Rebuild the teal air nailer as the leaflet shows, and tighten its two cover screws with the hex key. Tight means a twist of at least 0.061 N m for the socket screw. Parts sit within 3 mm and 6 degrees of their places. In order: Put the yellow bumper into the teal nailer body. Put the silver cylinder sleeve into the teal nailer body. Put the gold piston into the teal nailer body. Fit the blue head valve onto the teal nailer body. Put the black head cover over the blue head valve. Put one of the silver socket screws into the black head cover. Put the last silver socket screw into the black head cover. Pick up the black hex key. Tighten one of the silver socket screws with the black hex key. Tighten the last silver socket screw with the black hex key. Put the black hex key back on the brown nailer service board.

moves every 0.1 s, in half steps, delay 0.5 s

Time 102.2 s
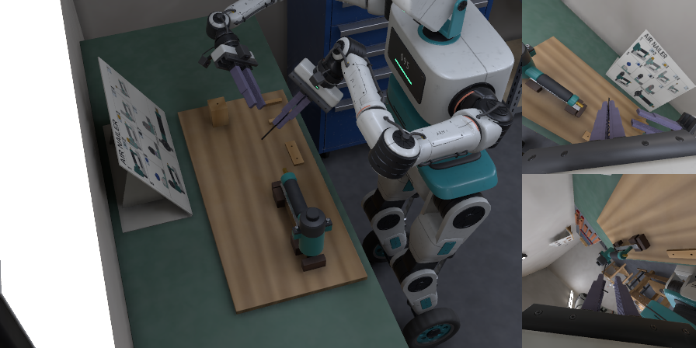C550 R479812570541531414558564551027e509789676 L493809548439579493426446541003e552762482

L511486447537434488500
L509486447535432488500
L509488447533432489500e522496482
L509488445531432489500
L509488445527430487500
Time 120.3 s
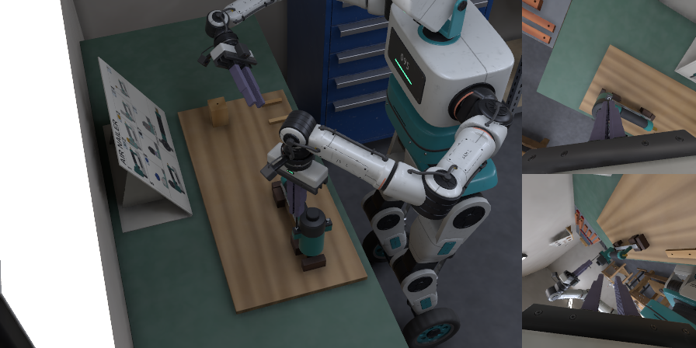C550 R479812571541531414558563551027e509789677 L503816486500600499427500568004e571769461

L500488500500460500500
L500492500500444500500
L500498500500422500500e500488502
L500498500500402500500
L502498500500392500500
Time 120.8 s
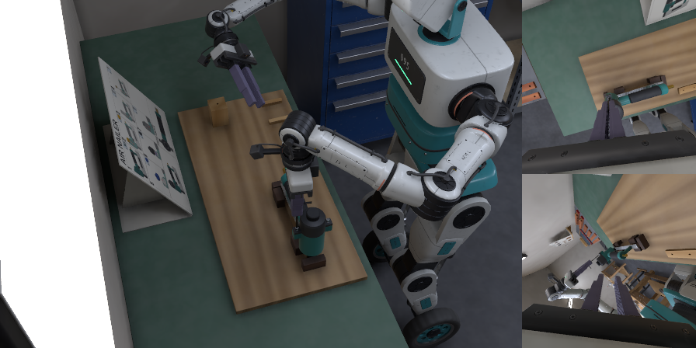C550 R479812571541531414558563551027e509789677 L503816486500600500484500599004e571770461

L502498498500390500500
L500500498500388500500e504492500
L500500500500388498500
L502498502500390498500
L502498502500390500500e504492500
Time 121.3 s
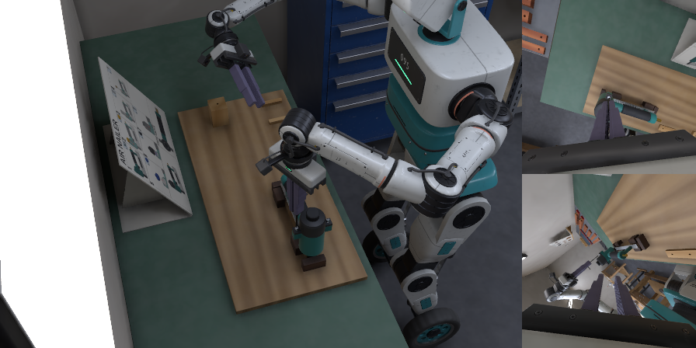C550 R479812571541531414558563551027e509788677 L503814486500600500424500565004e571768462

L500498500500390500500
L500498500500388500500
L500498502500388500500e502490502
L500498500500390500500
L500498502500390500500
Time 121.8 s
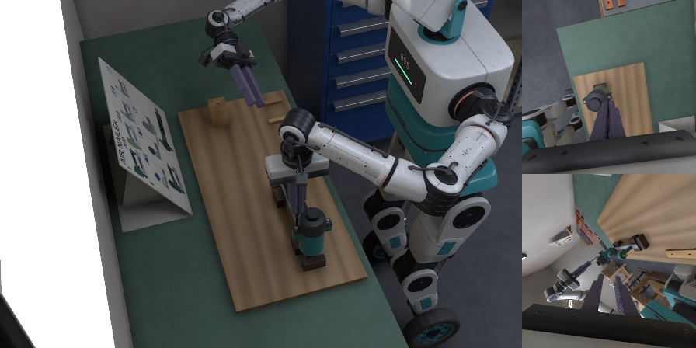C550 R479812571541531414558563551027e509788677 L503814486501600500406501467004e571767462

L500500500500388500500e504488502
L500498500500388500500
L500496502502390500500
L500498502502390500500
L500500500500390500500e504488502
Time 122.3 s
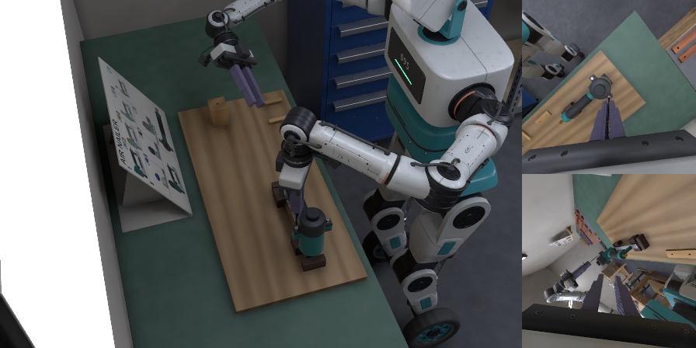C550 R479812571541531414558563551027e509789677 L503813486500600500482500402004e572765462

L500498500500388500500
L498496500500388500500
L498498500500390500500
L498500500500390500500e502486504
L500498500500390500500
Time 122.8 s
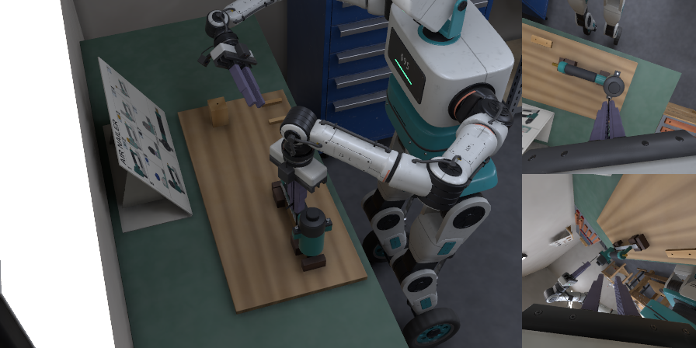C550 R479812571541531414558563551027e509789677 L503813486500600501576501435004e573763462

L500498500500396500500
L500500500500434500500
hold
hold
hold
